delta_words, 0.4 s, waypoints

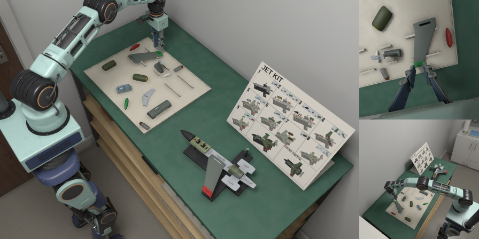R -99 1133 1309, 0 100 0, -65 0 76, 25. Base. Camera 1203, 0 80 60, 100 0 0

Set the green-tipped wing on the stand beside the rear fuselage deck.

R right 1 down 30 tipaway 0 B500500500
